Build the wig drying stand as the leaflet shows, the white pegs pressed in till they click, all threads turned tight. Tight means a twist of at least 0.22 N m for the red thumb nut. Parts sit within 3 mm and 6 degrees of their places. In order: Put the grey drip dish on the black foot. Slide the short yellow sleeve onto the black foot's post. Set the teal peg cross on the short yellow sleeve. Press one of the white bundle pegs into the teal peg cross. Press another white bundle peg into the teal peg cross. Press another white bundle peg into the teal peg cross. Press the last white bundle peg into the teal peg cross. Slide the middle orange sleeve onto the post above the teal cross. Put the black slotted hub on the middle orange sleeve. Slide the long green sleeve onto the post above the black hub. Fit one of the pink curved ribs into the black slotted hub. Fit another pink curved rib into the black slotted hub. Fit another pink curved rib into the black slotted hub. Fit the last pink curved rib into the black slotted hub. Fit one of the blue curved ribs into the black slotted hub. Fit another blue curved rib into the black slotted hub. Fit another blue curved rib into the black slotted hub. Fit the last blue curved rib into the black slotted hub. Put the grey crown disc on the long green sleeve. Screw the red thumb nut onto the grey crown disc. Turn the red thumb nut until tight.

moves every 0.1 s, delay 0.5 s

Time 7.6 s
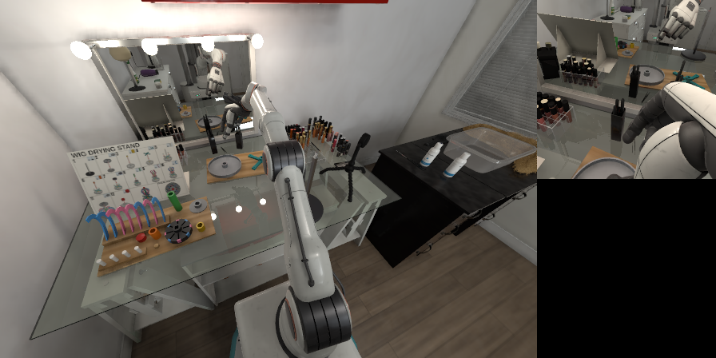C544 R441620462453587482465500594031t521530676i521603678m509562606r486557594l470555584e511570342

R501515500
R500506499
R501501499
hold
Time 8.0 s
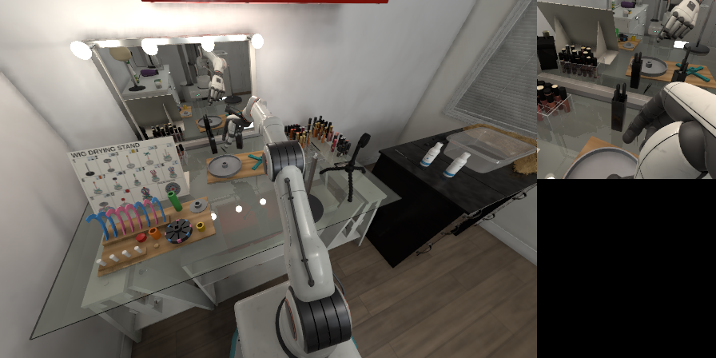C544 R441635462453586482465501594031t521530676i521603678m509562606r486557594l470555584e511571343

hold
R500499499
R500503499e500506500
R500511499e500513500
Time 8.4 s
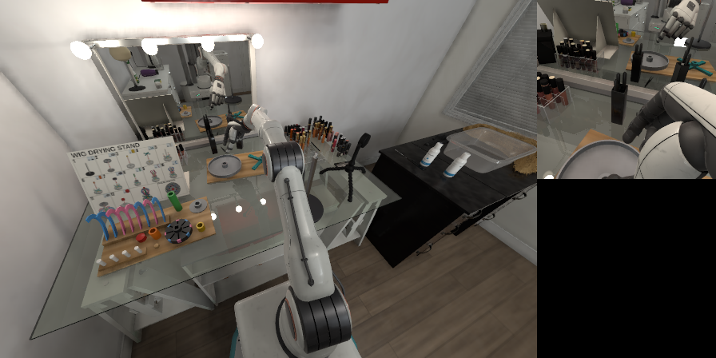C544 R441640462453587482465500594031t521530676i521603678m509562606r486557594l470555584e510571343

R501519499e500519501
R501524499e500521501
R501523499e500521501
R500518499e500521501
R500516499e500521500
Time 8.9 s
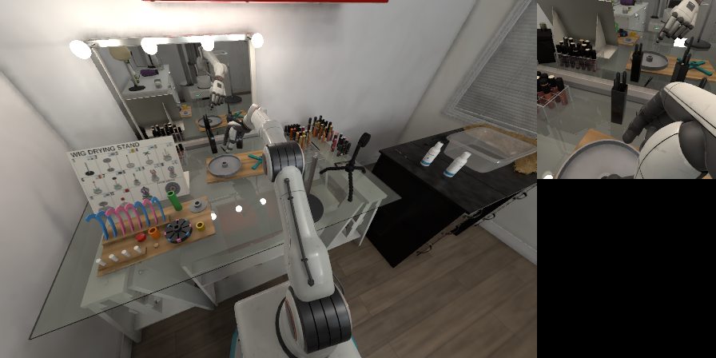C544 R441640462453587482465500594031t521530676i521603678m509562606r486557594l470555584e510571343

R500518499e500522500
R500517499e500522500
R500510499e500517500
R501502499
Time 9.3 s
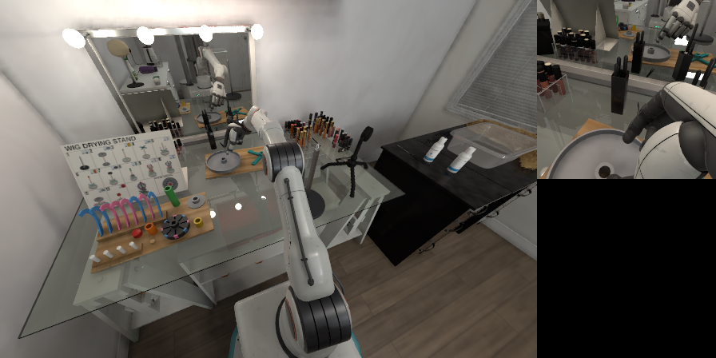C544 R441642462453587482465500594031t521530676i521603678m509562606r486557594l470555584e510572343

hold
hold
hold
hold
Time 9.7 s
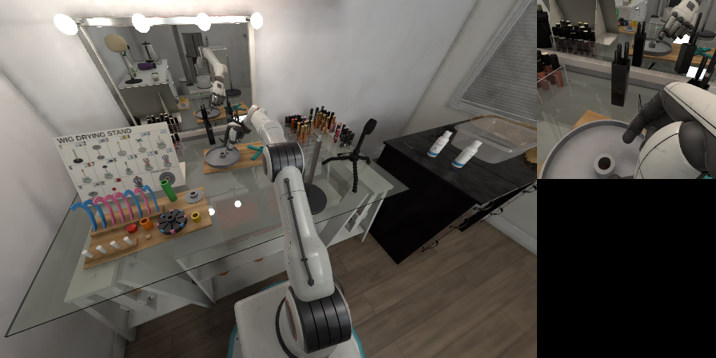C544 R441640462453586482465500594031t521530676i521603678m509562606r486557594l470555584e510571343

R498502498
R495506496
R491510494
R489512494501500500500
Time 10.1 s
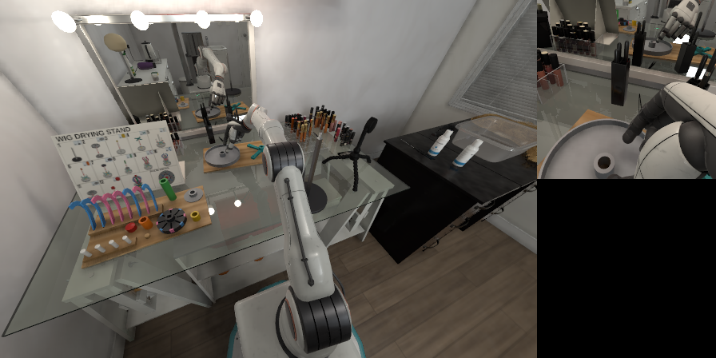C544 R441640462453587482465500594031t521530676i521603678m509562606r486557594l470555584e510571343

R490514494
R492513495
R496509497
R498505498
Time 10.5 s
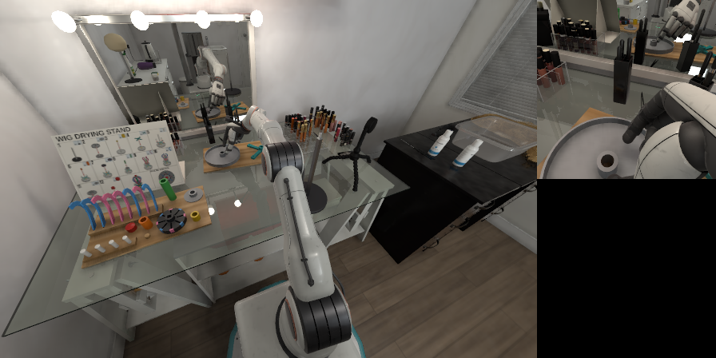C544 R439642460453587482465500594031t521530676i521603678m509562606r486557594l470555584e509571343

hold
hold
hold
Rt500504500i500495500
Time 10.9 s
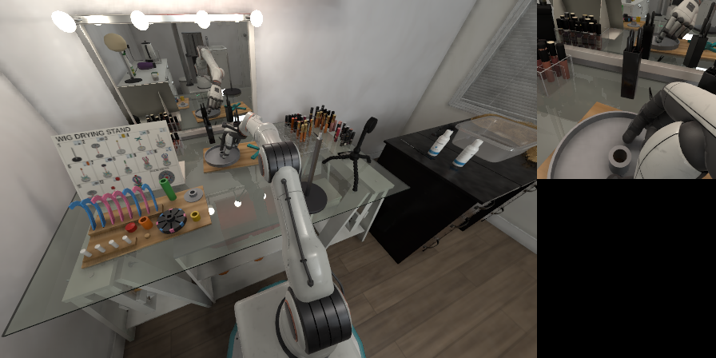C544 R435648459453587483465500594031t521530676i521603678m509562606r486557594l470555584e508571342

hold
Ri500495500
Rt499504500i500495500
Ri500495500
Rt499503500i500495500
Rt499504500i500495500
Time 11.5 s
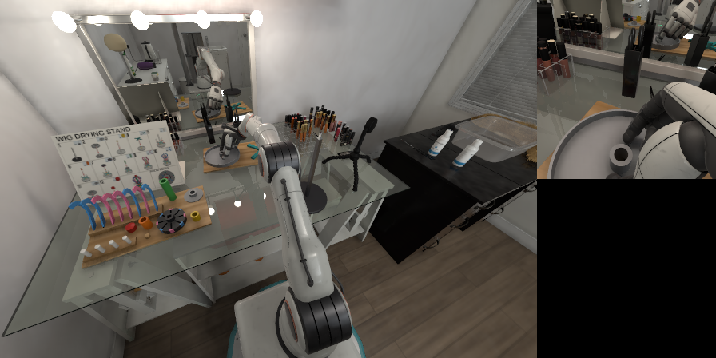C544 R435648459453587483465500594029t522531676i522601678m509562606r486557594l470555584e508571343

Ri499500500
Rt498504500
Rt498504500
Rt499504500
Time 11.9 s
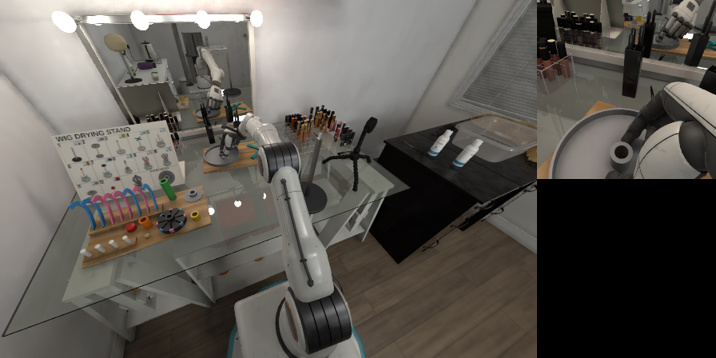C544 R435648459453587483465500594023t523535676i522596678m509562606r486557594l470555584e508571343

Rt499505500
Rt499505500
Rt498505500
Rt498505500
